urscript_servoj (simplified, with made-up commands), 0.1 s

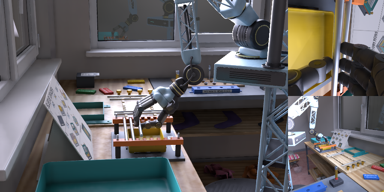R joints -51 45 21 134 -132 55 163, 389 509 105, 65 34 -68, 60 33 73, 6, tips 0 -16 175, 30 14 178, 0 14 178, -30 13 178. Torso joints 513. Base. Camera -197 1828 627, 38 -88 -28, -92 -40 0
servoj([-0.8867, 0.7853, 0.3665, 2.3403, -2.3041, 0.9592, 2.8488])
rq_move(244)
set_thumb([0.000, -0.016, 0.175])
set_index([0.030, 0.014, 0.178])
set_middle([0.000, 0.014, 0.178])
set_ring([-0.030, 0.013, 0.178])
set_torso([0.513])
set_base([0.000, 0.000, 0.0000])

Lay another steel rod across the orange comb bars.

servoj([-0.8672, 0.8050, 0.3834, 2.3417, -2.3242, 0.9827, 2.8534])
rq_move(255)
set_thumb([0.000, 0.002, 0.167])
set_index([0.030, 0.005, 0.174])
set_middle([0.000, 0.005, 0.174])
set_ring([-0.030, 0.003, 0.174])
set_base([0.000, 0.000, 0.0001])
